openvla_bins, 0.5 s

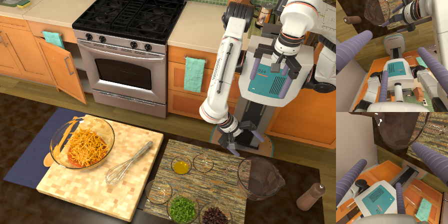R 321 120 1064, 65 54 54, -59 80 -9, 116. L 348 -102 865, 0 65 76, -94 -26 22, 116. Camera 1094, 0 -66 -76

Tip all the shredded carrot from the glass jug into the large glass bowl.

126 129 129 128 128 128 255 128 128 128 128 128 128 255
